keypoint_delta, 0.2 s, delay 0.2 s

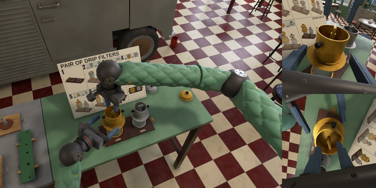R -86 719 505, -1 100 0, -80 -1 60, 33. L -110 795 468, 52 26 81, 84 1 -54, 95. Base. Camera 945, 4 78 63, 100 -5 0

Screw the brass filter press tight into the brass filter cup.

R502530501 L521510533501500499501502499 B500500500
